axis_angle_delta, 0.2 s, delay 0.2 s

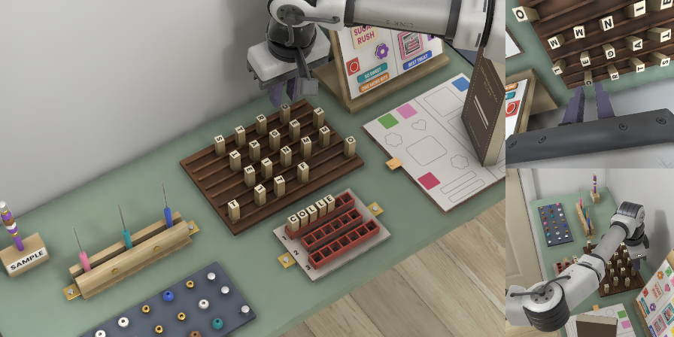R 878 -37 816, 13 -4 -99, 24 97 -1, 19. Camera 247 573 1769, 46 -40 -79, -67 -74 -2

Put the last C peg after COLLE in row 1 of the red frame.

position: 0.0 0.0 -2.5
